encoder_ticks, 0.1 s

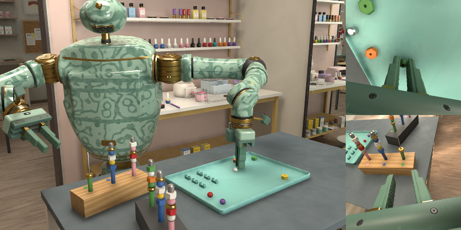R joints 85 39 -74 101 -110 43 -17, 602 -19 142, 39 77 -50, 89 -45 1, 30. L joints 94 92 -92 111 115 -96 -29, 395 487 22, -1 0 -100, 98 22 -1, 13. Torso joints 227. Base. Camera 1378 374 410, -97 -9 -23, -9 100 -1
3012,2487,1209,3202,799,2537,1856,30,3116,3089,999,3311,3357,958,1722,13,227,0,0,2048

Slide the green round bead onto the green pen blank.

3012,2487,1209,3201,800,2537,1854,30,3135,3076,1034,3320,3406,888,1774,0,227,0,0,2048
